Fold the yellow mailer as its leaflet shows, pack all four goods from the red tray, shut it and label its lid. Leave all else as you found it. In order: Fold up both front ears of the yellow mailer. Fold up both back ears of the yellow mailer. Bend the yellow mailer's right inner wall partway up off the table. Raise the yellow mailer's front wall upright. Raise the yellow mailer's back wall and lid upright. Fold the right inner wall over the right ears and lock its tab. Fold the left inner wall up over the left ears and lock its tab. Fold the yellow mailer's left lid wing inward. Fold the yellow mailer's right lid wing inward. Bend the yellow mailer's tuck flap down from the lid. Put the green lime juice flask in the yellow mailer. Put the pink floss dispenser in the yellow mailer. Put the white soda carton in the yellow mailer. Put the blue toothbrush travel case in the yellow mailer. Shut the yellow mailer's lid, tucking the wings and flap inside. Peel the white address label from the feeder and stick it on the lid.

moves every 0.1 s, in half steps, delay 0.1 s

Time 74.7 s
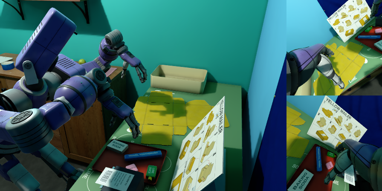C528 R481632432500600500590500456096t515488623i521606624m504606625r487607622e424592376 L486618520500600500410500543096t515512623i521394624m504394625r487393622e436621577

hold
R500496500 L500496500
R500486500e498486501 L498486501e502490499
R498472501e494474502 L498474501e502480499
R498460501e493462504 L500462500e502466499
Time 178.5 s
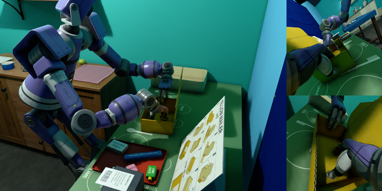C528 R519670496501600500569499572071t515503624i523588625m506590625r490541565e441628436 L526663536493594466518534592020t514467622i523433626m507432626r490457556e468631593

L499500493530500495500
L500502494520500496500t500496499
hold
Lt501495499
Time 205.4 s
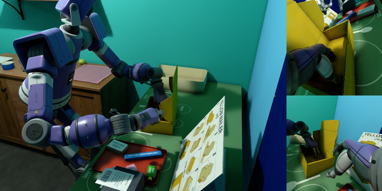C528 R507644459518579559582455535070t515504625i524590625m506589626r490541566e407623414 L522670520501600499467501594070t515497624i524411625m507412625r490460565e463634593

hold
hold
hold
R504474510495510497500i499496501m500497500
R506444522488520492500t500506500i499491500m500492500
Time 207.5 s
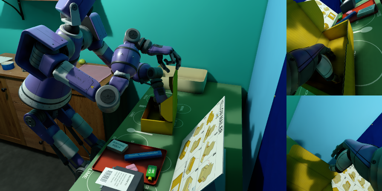C528 R535594494542590490588457480028t515525624i524568625m506568625r490540566e467607449 L522670520501600499467501594070t515497624i524411625m507413625r490460565e463634593

R507548502
R504546499
R503532500
hold
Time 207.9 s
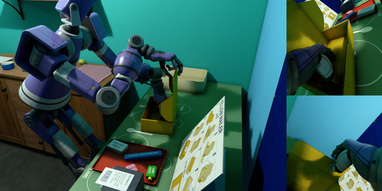C528 R536604495542590489588457479028t515525624i524568625m506568625r490540566e464612448 L522670520501600499467501594070t515497624i524411625m507413625r490460565e463634593

hold
hold
Rt500505500i500495500m500496500
hold
R502500499500500497500t500505500i500495500m500496500
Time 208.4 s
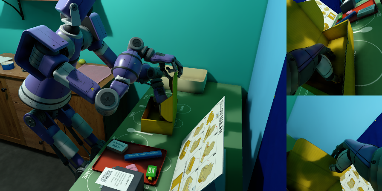C528 R536604495542590490588457479023t515528624i524566625m506566625r490540566e464612448 L522670520501600499467501594070t515497624i524411625m507413625r490460565e463634593

Rt500504500i500495500m500496500
Rt500504500i500495500m500496500
R503500500t500504500i500495500m500496500
Rt500504500i500495500m500496500
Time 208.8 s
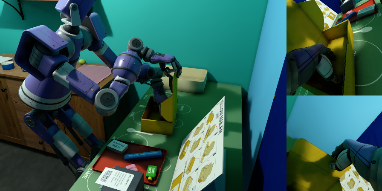C528 R536604495543590490587455479012t515533624i524559625m506561625r490540566e464612448 L522670520501600499467501594070t515497624i524411625m507413625r490460565e463634593

R500500500500500497500t500504500i500495500m500496500
R489504502497500484500t500505500i500494500m500496500
R476508505493500471500t500505500i500495500m500495500
R473510508491500465500t500500499i499499499m500495500
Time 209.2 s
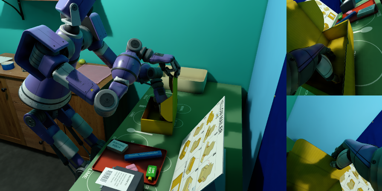C528 R535604495551586488583448480003t515538625i525555626m506556625r490540566e461615446 L522670520501600499467501594070t515497624i524411625m507413625r490460565e463634593

R475512508490500464500t500499500m500495500e469524477
R483516505492500464500t501510497i498493498m500498498e468522475
R491520502492500464500t502522492i497488496m499493495r500500497e467524478
R501530502492500464500t504532486i496481493m499487492e469524482
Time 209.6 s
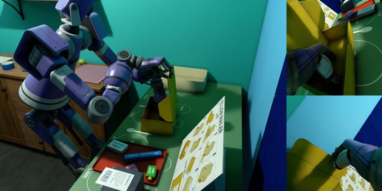C528 R530605496571568484566427484002t515539624i524555627m506555626r490540566e454620442 L522670520501600499467501594070t515497624i524411625m507412625r490460565e463634593

R510540499491500465500t504532484i495478490m499485491r500500497
R519552497491500468500t504530485r500500497
R524558497492500473500i492483492
R525566492492500475500i496482492r500500497
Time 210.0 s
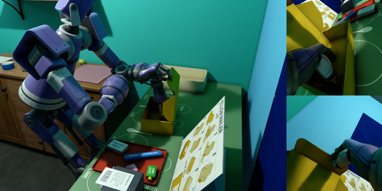C528 R532610496586546480545411488000t514542623i523553626m504554624r490541562e449625440 L522670520501600499467501594070t515496624i524411625m507412625r490460565e463634593

R523564493493500477500e487512503
R520562496493500480500t505530485m501487494r500501497
R519562494494500481500
R514564495495500486500
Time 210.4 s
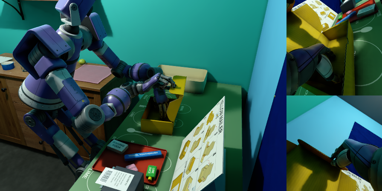C528 R536621495594528479527404493000t515540624i523553626m506554624r490541558e446627441 L522670520501600499467501594070t515497624i524411625m507412625r490460565e463634593

R511566498496502490500m498485492r500501498
R507554499
R506534500500500506500
R503526500
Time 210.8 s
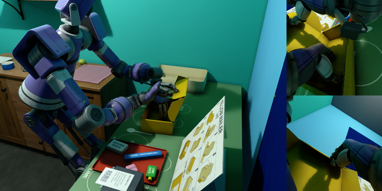C528 R538627495596517477516401495004t516541624i524559628m508561627r490542556e446629445 L522670520501600499467501594070t515497624i524411625m507412625r490460565e463634593

hold
Rt502524489i496481493m497483493r500501500
R500514503501500513500t501508497i499493498m499494498r500501500
R497504503500498516500t500499500i500501500m501500500r500499500
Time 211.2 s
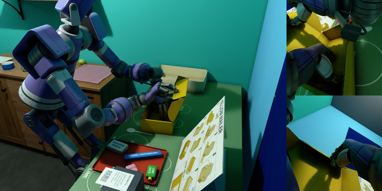C528 R537627495596517478516401495005t515541624i524559628m508562627r490543556e446629445 L522670520501600499467501594070t515497624i524411625m507412625r490460565e463634593

R496496501m501501500r500499500
R495486504502500511500t500498500i499500500m500501500e502492487
R488474505503500516500i499501499m500502499
R478464506504500520500t500494500i499506499m500505499r500500502
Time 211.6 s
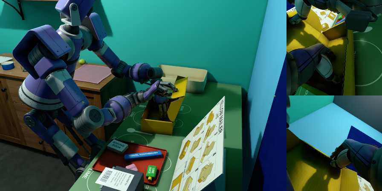C528 R535625496595524479524403494009t516539624i524562628m508563628r490542556e446628441 L522670520501600499467501594070t515497624i524411625m507412625r490460565e463634593

R466456506504500523500t500489500i500510498m499508499r500499505
R454454508505500524500t500485500i499512497m498511499r500499505
R442466498507500529500t500483500i499514497m498513499r500499506e488498484
R436488482506500532500t500486500i500509499m499510499r500499505e480498475
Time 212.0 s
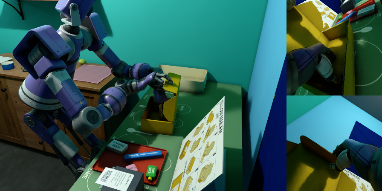C528 R526616497589542480540409491033t515525624i523574625m507574626r490541561e443628438 L522670520501600499467501594070t515497624i524411625m507412625r490460565e463634593

R443520462506502532500i501504501m500504500e466500464
R452550446505502530500r500500502e451500453
R462568438502502527500i500499500m500499500e443496447
R469574437503502524500e443492447 L497516505
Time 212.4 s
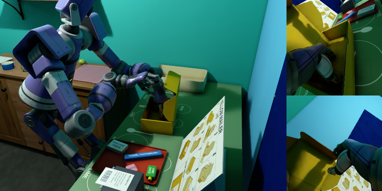C528 R513622488577562482560421487051t515515624i524580626m507580626r490540566e433627428 L522670520501600499467501594070t515497624i524411625m507412625r490460565e463634593

R473572436503504524500e445484447 L494490505
R475570429504504526500e447474446 L491458505
R481558421502504527500e453460443 L491422502i500499500m500499500r500500501
R486552414502502530500e457450442 L488406508i500499500
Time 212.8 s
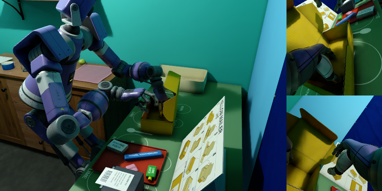C528 R507638473563575482573434484050t515514624i524579625m507580625r490540566e422622416 L520664520500600500467500594069t515496624i524412626m507411626r490460565e465632595

R495540409504502531500e465442442 L490408528495496504500
R501532401503504534500e471434446 L491420550489490509500
R507524398503504534500e476432452 L498440574485486513500
R511518397503504534500e481434461 L501458587482482516500
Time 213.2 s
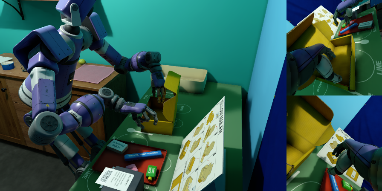C528 R505647453544588483587454481050t515514624i524579625m507580625r490540566e415608405 L518645528497600495462503593070t515496624i524411626m507410625r490460566e465627603

R512516396503504534500e485438468 L509468586479480518500
R512514396503502534500 L518474578479478518500
R512518396505502536500 L524482567479478518500
R512516399503504534500 L527486558479478518500e484502512
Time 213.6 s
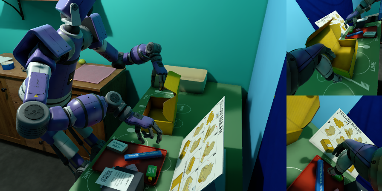C528 R507651430519597484595478478050t515514624i524579625m507580625r490540566e413596399 L520638545486597478448511584070t515496624i524411626m507410625r490460566e458624612

R510514406504504531500 L529488552479478516500
R508512418502504527500 L531492550479478516500
R505508451502502517500 L531490547480478517500
R502504485 L527492543482480516500
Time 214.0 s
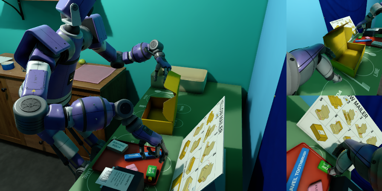C528 R508654411498599486597499475050t515514624i524579625m507580625r490540566e416593398 L527635556479589460433517572070t515496624i524411626m507410625r490460566e457624613

L517496528488488508500
L505500509
hold
hold
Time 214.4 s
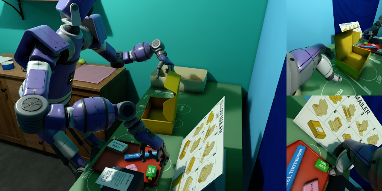C528 R509654410496599486597500475050t515514624i524579625m507580625r490540566e416593398 L529634560478585452427518566070t515496624i524411626m507410625r490460566e456624613

hold
hold
R498500501
L497500500
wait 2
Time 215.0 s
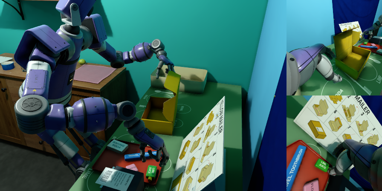C528 R508654411496599486597500475050t515514624i524579625m507580625r490540566e416593398 L529634560478585452427518566070t515496624i524411626m507410625r490460566e456624614

hold
R497524503
R494548505500498500500
R492554507
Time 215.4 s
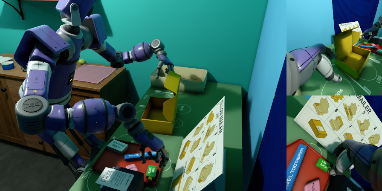C528 R508659411496599486597500476050t515514624i524579625m507580625r490540566e416595399 L529634560478585452427518566070t515496624i524411626m507410625r490460566e456624614

R497544503
R501538502
R506528498
R509522498e511504504
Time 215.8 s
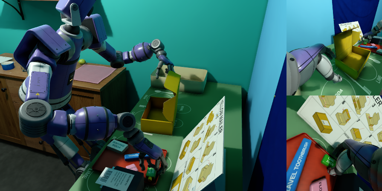C528 R508667411496599486597500476050t515514624i524579625m507580625r490540566e416599400 L529634560478585452427518566070t515496624i524411626m507410625r490460566e456624614

R509516498
R507508499
hold
R500500500
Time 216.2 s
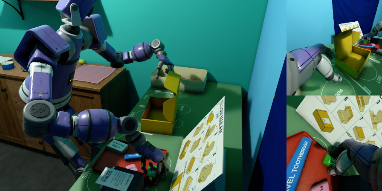C528 R509669411496599486597500476050t515514624i524579625m507580625r490540566e418599401 L529634560478585452427518566070t515496624i524411626m507410625r490460566e456624614

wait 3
Rt500506500i500495500m500494500
Rt500511500i500489500m500489500
Rt500512500i500488500m500488500
Rt500499500i500501500m500500499
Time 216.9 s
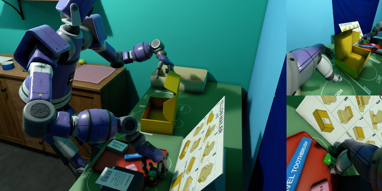C528 R509669411497599486597500476035t516521625i524572626m507571626r490540566e418599401 L529634560478585452427518566070t515496624i524411626m507410625r490460566e456624614

Rt500503499i500501500m500502499r500500499
Rt500509498i499498499m500499499r500500497
Rt500512497i499495499m500495499
Ri499495499r500500497
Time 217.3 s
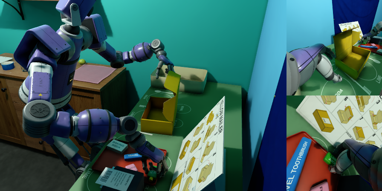C528 R509669411496599486597500476034t515523624i523574625m507571625r490540563e418599401 L529634560478585452427518566070t515496624i524411626m507410625r490460566e456624614

Rt501512497i500491498m499493498r500500497
Rt501512498i500491499
Rr500501497
hold
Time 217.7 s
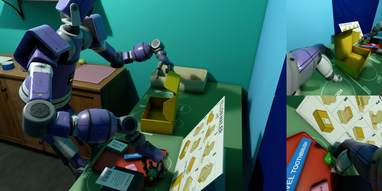C528 R509669411497599486597500476033t515523624i524573625m506569624r490541560e418599401 L529634560478585452427518566070t515496624i524411626m507410625r490460566e456624614

Rt501513497m500496499r500501497
hold
R500494500
R500480500r500501498
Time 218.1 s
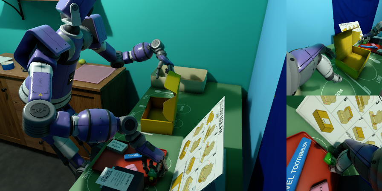C528 R509669411497599486597500476032t516524624i524572626m506570625r490542557e418599401 L529634560478585452427518566070t515496624i524411626m507410625r490460566e456624614

R500460503
R498444513
R498434528
R497438545
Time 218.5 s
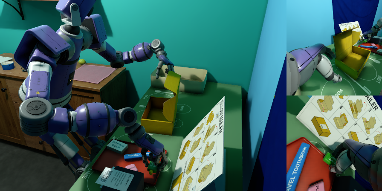C528 R509658414497599486597500476032t516524624i524571625m506570625r490543555e417595399 L529634560478585452427518566070t515496624i524411626m507410625r490460566e456624614

R495446549
R496456544
R499468530
R499486514
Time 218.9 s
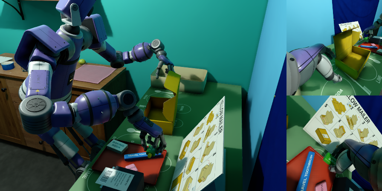C528 R508648423497599486597500476032t516524624i524571625m506570625r490543555e419594399 L529634560478585452427518566070t515496624i524411626m507410625r490460566e456624614

hold
hold
hold
hold
R498498531500484500500
